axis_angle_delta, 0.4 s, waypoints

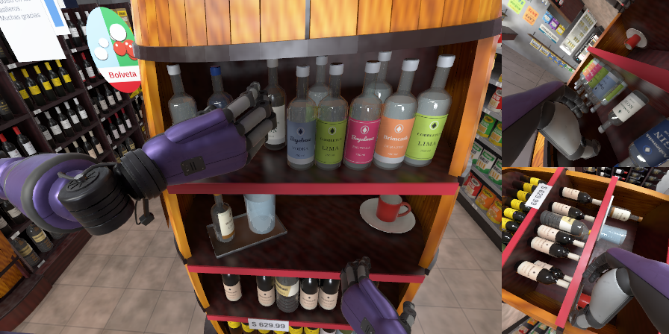R 552 -540 27, 72 -59 -38, 64 77 1, 106, tips 26 16 218, 37 148 220, 7 147 219, -22 149 213, -48 152 191. L 654 -140 560, 97 -11 20, 11 99 1, 89, tips 26 -24 218, 37 -140 219, 7 -140 219, -22 -140 213, -48 -144 191. Camera 84 -260 779, 83 13 -54, 11 -99 -8

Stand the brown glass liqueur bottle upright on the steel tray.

right position: 0.0 -0.1 -0.1; rotation: -0.35 0.57 -0.75 0.4; thumb: 0.0 0.0 0.0; index: 0.0 0.0 0.0; middle: 0.0 0.0 0.0; ring: 0.0 0.0 0.0; little: 0.0 0.0 0.0
left position: -6.1 -0.9 -0.2; rotation: -0.03 0.04 -1.00 11.3; gripper: 9.0; thumb: 0.0 0.0 0.0; index: 0.0 0.0 0.0; middle: 0.0 0.0 0.0; ring: 0.0 0.0 0.0; little: 0.0 0.0 0.0
